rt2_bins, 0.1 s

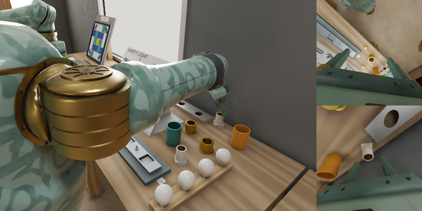R 699 -379 881, 20 -34 -92, 87 49 1, 60. L 440 241 1029, 0 0 -100, 0 100 0, 110. Base. Camera -101 -407 1298, 82 33 -48, 38 -92 2

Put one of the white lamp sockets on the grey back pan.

0 128 128 118 128 128 128 116 128 128 128 128 128 128 0 128 128 128
